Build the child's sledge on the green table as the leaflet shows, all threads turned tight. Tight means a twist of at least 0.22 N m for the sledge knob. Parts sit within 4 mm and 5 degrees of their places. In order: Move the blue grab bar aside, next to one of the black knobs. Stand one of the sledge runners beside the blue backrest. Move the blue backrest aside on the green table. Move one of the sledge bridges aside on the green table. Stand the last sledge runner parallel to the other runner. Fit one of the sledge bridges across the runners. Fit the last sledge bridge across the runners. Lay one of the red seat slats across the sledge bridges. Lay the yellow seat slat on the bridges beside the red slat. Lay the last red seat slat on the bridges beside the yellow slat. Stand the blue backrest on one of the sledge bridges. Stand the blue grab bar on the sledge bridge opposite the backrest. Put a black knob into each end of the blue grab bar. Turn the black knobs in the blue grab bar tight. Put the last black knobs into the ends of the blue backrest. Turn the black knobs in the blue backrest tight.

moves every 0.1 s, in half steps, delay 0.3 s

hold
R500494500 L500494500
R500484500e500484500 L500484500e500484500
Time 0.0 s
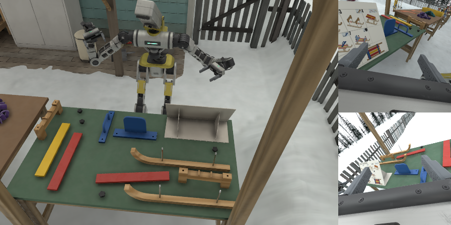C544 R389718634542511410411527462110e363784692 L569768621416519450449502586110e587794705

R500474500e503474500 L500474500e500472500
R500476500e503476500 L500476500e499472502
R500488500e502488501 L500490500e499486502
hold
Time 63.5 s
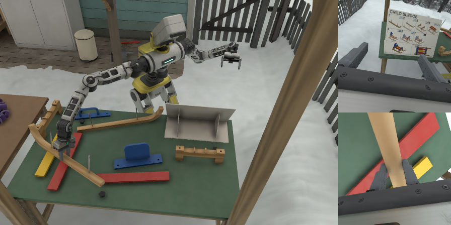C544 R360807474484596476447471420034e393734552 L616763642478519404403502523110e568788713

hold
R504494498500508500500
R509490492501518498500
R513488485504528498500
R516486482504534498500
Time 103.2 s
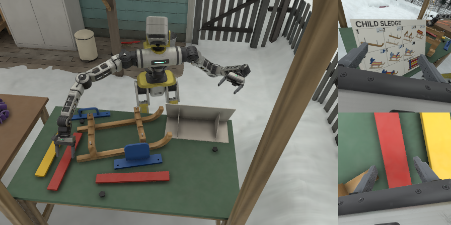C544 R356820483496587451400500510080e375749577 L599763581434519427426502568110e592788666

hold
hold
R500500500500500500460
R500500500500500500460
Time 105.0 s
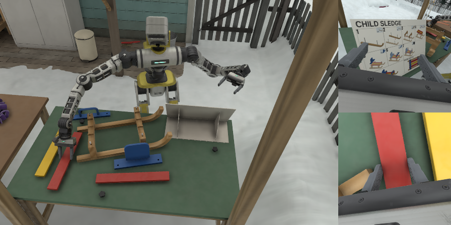C544 R356821483495587452400500510055e376750576 L599763581434519427426502568110e592788666

R512400511500508500500
R525410523500514500500
R542428541500524500500
R557444554498532499500
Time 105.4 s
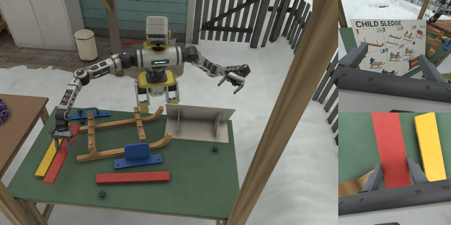C544 R356803484495588452401500510055e372743580 L599763581434519427426502568110e592788666

R566466562498536499500
R568482563500536500500
R570494564500536500500
R568498566501536498500
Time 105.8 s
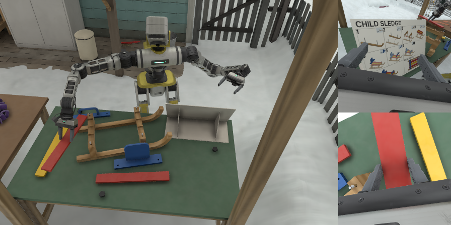C544 R363788490488588453403500524055e367738589 L599763581434519427426502568110e592788666

R567502567501538498500
R568502566501538498500
R571502565501536498500
R570502567501536498500
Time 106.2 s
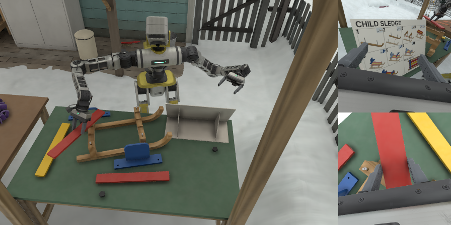C544 R379784505474587458414500552055e365737595 L599763581434519427426502568110e592788666

R570502567501536498500e512498467
R570502567503536500500e516496457
R572502568503538500500e523498452
R572504568503538500500
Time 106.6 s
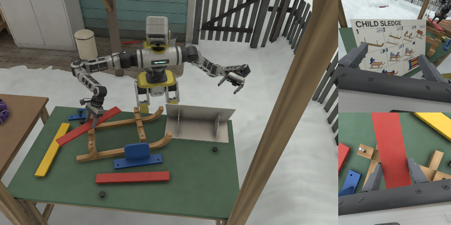C544 R393784519464587466432501573055e366738592 L599763581434519427426502568110e592788666

R570506567501536498500
R568510566501534498500
R557516554503528500500e533508452
R540520540503520500500e526498465
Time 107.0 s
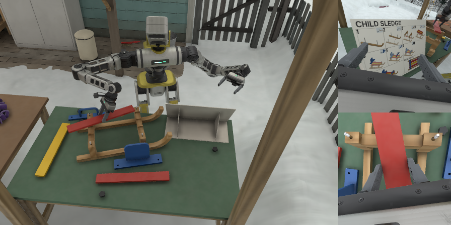C544 R408784533456587477455501589055e370738583 L599763581434519427426502568110e592788666

R522516521503512500500
hold
hold
hold
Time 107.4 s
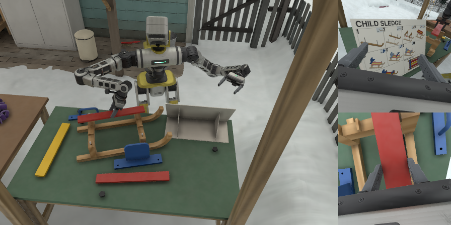C544 R418786543453587486473501596055e376739574 L599763581434519427426502568110e592788666

R503510500487498500500
R503520500476500499500
R502524501477500498500
R502522501485500497500
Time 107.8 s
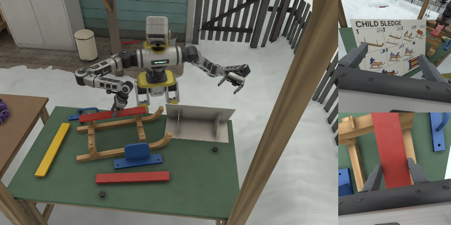C544 R420788545453587488477500597055e377738573 L599763581434519427426502568110e592788666

R503520500
R503516500
R504510501
R503506502500500497500
